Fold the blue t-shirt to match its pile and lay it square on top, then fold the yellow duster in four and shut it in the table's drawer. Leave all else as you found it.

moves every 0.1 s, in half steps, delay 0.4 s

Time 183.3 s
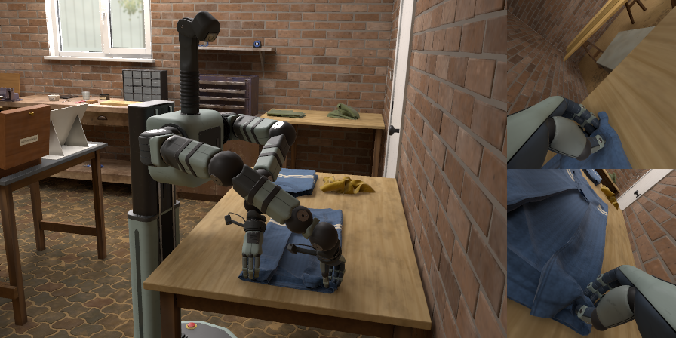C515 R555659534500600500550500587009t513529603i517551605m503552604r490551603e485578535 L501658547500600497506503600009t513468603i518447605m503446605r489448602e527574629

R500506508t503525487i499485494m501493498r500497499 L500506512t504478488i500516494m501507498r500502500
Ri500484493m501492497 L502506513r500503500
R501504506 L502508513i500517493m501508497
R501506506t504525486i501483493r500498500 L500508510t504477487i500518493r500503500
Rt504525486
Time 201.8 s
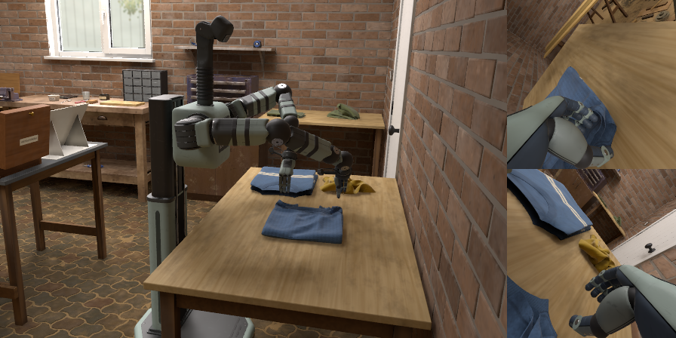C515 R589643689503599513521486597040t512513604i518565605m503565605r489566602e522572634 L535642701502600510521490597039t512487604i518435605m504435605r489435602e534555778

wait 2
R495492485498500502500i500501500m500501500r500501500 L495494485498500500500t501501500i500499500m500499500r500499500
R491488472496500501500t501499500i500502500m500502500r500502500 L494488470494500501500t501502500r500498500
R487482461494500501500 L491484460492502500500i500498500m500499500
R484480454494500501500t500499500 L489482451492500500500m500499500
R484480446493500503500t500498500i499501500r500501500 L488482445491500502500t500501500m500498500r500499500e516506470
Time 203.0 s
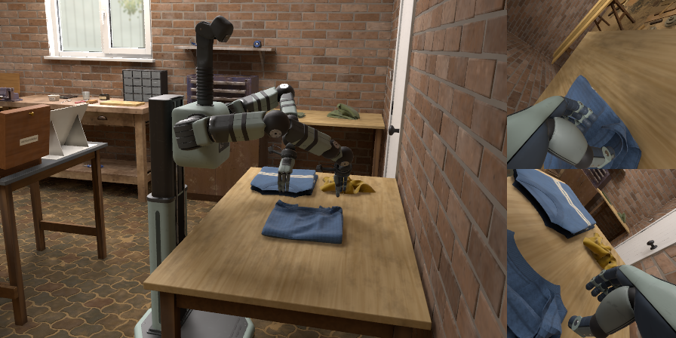C515 R586639676501600507522493597043t513511604i518567605m503567605r489568602e520564628 L533638688500600502522498598043t513489604i518433605m503432605r489432602e536554773

R480498425t500499500r500501500 L482500423t500501500m500499500
R480500425498500500500t500499500i500501500 L482500423t500501500i500499500m500499500r500499500
R481502427496500501500t500499500r500501500 L483500428m500499500
R481500429t500499500i500501500 L483500430t500501500m500499500r500499500
R482500433t500499500 L484502434e498514435
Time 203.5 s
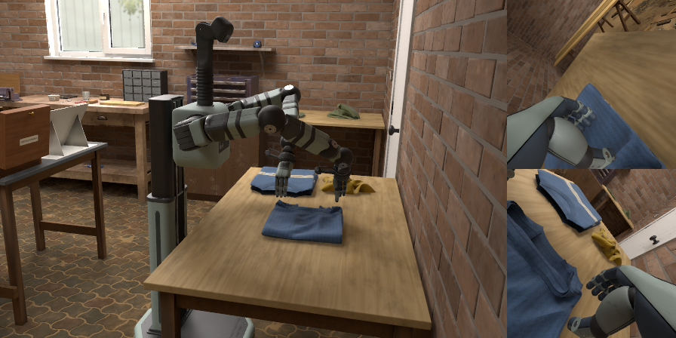C515 R582638657501600503522497598046t512510604i518569605m503569605r489570602e516559616 L529637668500600501522499598047t513490604i518431605m503431605r489431602e541554755

R484500436 L484502436e497516440
R485502442498500500500 L487502442
R486502448 L487502449
R488502457 L488502459
R490500468 L492500468
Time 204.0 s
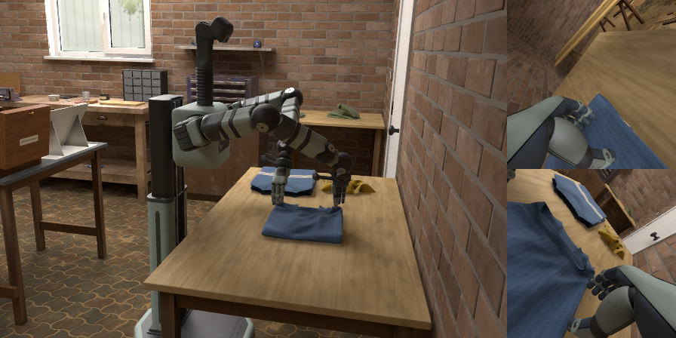C515 R577638637500600501522499598048t512509604i518570605m503570605r489570602e511556607 L525638649500600501522500598049t513491604i518430605m503430605r489429602e542556735

R493500482 L495500483
hold
L499498504
hold
hold
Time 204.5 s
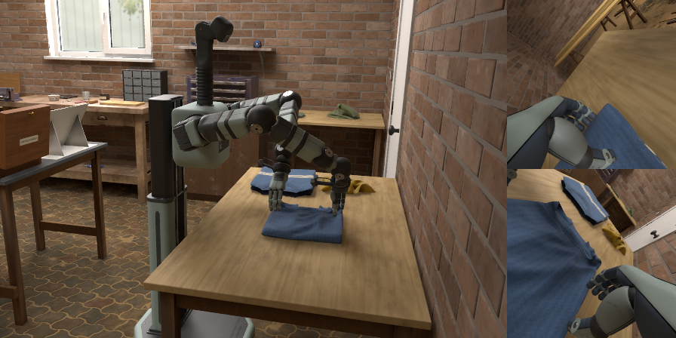C515 R574639625500600501522499598049t512509604i518570605m503570605r489571602e508557601 L522639636500600501522499598049t513491604i518430605m503430605r489429602e540558722

hold
R499498504 L499498504
R499498506
hold
L499498504
hold
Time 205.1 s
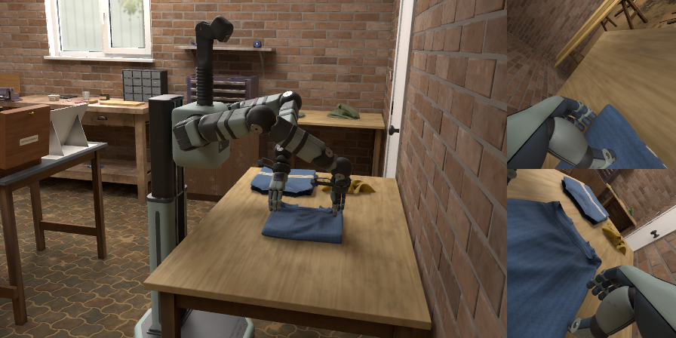C515 R574639624500600500522500598049t512509604i518570605m503570605r489571602e507557601 L522639636500600500522500598049t513491604i518430605m503430605r489429602e539558721

hold
R501498515502500500500t500499500i500501500m500501500r500501500 L501500516502500498500t500501500i500499500m500499500r500499500
R503498529506500499500 L505500529507500497500t500502500i500498500m500498500r500498500
R504500542509500498500t500499500i500501500m500502500r500501500 L506500542509500498500
R505502548511500496500t500499500i500501500r500501500 L507502548511500498500
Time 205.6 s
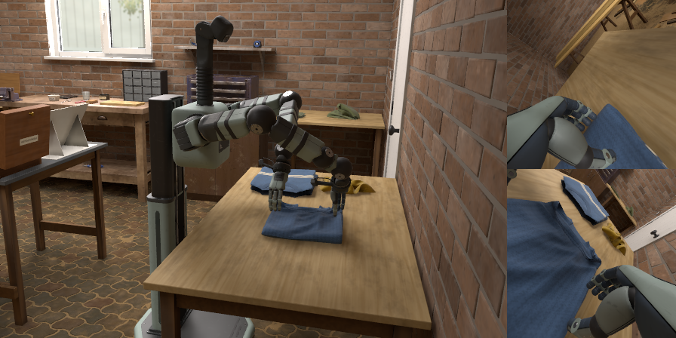C515 R574639625500600500522500598049t512509604i518570605m503570605r489571602e508557601 L522638636500600500522500598049t513491604i518430605m503430605r489429602e539558721

R508502554513500496500t500498500i500501500r500501500 L508504554513500496500e504490523
R507506556515500497500i500501500r500501500 L509506557515500497500t500501500i500499500m500499500r500499500e502488523
R507508556515500497500i500501500m501501500r500501500 L511508559515500497500e500488520
R507510556515500497500i500501500r500502500 L511508561517500495500t500501500m500499500e500488520
R509510557515500497500m500501500r500501500 L509510561517500495500
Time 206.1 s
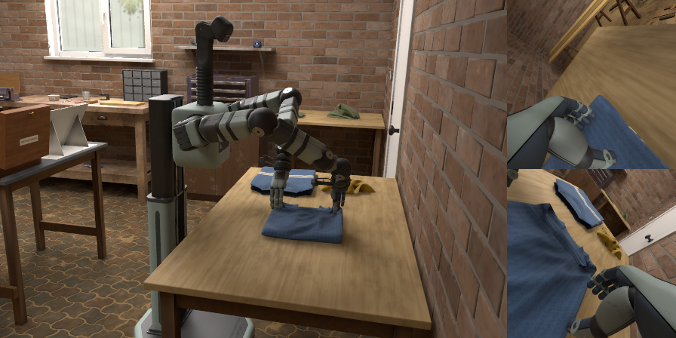C515 R576639634502600508522492597051t512508604i518571605m503572605r489572602e509559602 L524639646502600508522492597052t512493604i518428605m503428605r489428602e540554725

R507512556517500497500 L509514559515500497500
R506516552515500495500 L510516555515500497500
R505520548515500495500 L508518553515500497500
R504522544513500496500 L505522546513500496500
R503524537511500498500 L505524540511500498500
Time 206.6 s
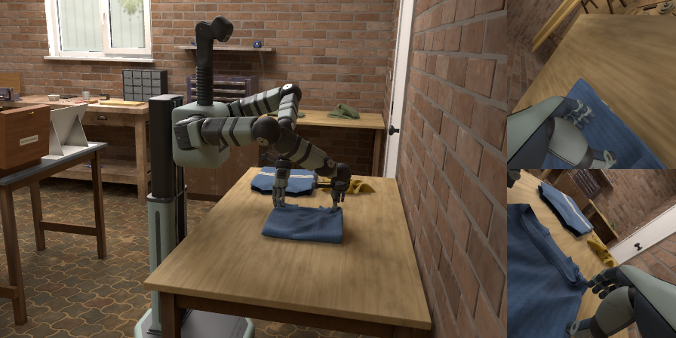C515 R579642650504597522521478595054t512506604i518572605m503573605r489573602e512566604 L527642662506597522521477595054t512494604i518428605m503427605r489427602e540551731

R503524529509500498500 L504524533511500498500
R501520525509500498500 L503520527509500498500
R499510514 L499510514
R497502504
hold
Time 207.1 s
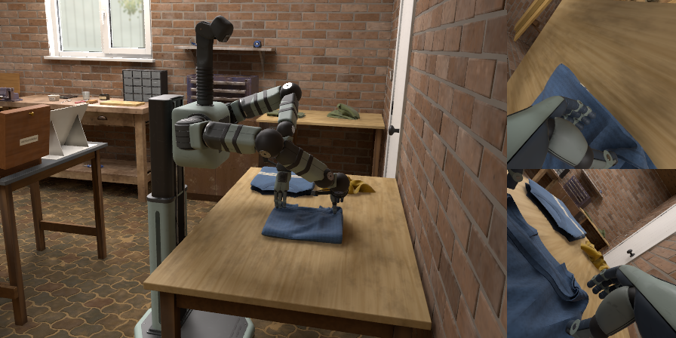C515 R581648662507594534520466592054t512506604i518572605m503573605r489573602e514576607 L530648675508594534520465592054t512494604i518428605m503427605r489427602e540550734

hold
L500500502
hold
hold
hold
R498498502 L498498502
